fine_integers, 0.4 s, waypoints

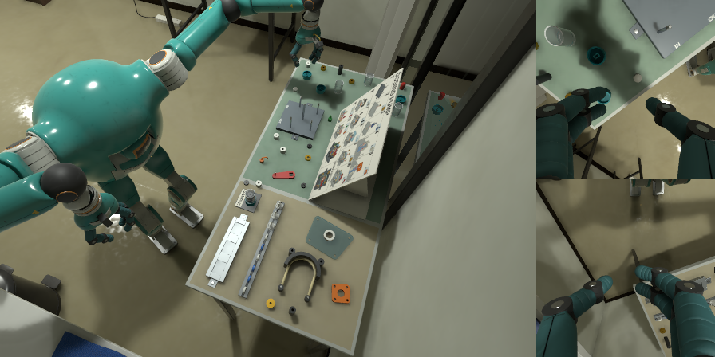R 417 -204 222, 0 0 -100, 0 100 0, 26, tips 0 -24 146, 12 19 147, -12 19 147. L 338 664 143, 0 0 -100, -41 -91 0, 47, tips 0 33 145, 12 -31 146, -12 -31 146. Base. Camera 889 -181 965, -33 38 -86, 76 65 0
41668,-20353,22200,3,31400,10,2648,0,-2439,14579,1152,1918,14681,-1151,1918,14681,33842,66372,14303,30715,-6576,-73,4738,0,3319,14506,1152,-3129,14631,-1152,-3129,14631,0,0,0

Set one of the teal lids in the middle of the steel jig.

41674,-20347,22197,1,31402,-1,1737,0,-2002,14564,1151,1928,14719,-1151,1928,14719,31439,72639,8386,30474,-7847,-145,5590,0,3666,14592,1152,-3600,14675,-1151,-3600,14675,-1,1,0
